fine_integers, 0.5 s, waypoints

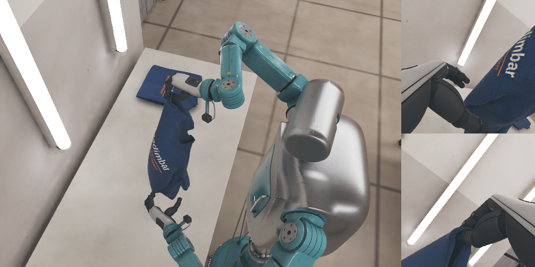R 461 -117 827, 54 -11 -84, 77 -33 54, 0, tips 15 38 125, 21 50 126, 4 47 125. L 442 63 467, -5 -92 -38, -100 5 0, 83, tips 15 2 124, 21 -96 125, 4 -96 125. Base. Camera 270 615 1726, 6 -56 -83, -98 -17 4
46091,-11744,82685,22071,15036,5580,0,1544,3760,12505,2134,5009,12559,385,4712,12508,44169,6315,46741,14461,-15225,9694,8279,1531,200,12443,2073,-9583,12544,380,-9575,12536,0,0,0

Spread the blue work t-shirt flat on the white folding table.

47460,-12118,82737,23517,12478,4781,0,2019,7776,10248,1775,2239,11028,555,3377,11753,43720,5668,46663,15985,-14092,10777,8324,1525,202,12440,2068,-9587,12541,408,-9589,12594,0,-1,0
